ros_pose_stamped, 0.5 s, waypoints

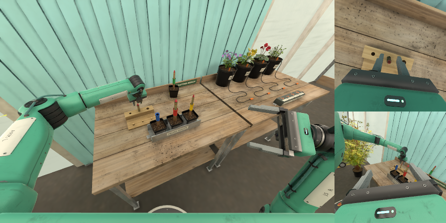R 358 -258 352, 34 94 -7, 88 -30 37, 110. L 751 207 116, 35 21 -91, 51 -86 -1, 38. Camera 137 -1 621, 72 0 -69, 0 -100 0
right_pose: {position: {x: 0.3579, y: -0.2584, z: 0.3521}, orientation: {x: -0.511, y: -0.524, z: -0.623, w: 0.278}}
right_gripper: {position: 0.1100}
left_pose: {position: {x: 0.7513, y: 0.2066, z: 0.1160}, orientation: {x: -0.943, y: -0.257, z: -0.202, w: 0.058}}
left_gripper: {position: 0.0380}

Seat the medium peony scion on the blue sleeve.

right_pose: {position: {x: 0.3582, y: -0.2589, z: 0.3520}, orientation: {x: -0.511, y: -0.524, z: -0.623, w: 0.278}}
left_pose: {position: {x: 0.7514, y: 0.2063, z: 0.0740}, orientation: {x: -0.943, y: -0.257, z: -0.203, w: 0.058}}
left_gripper: {position: 0.0300}
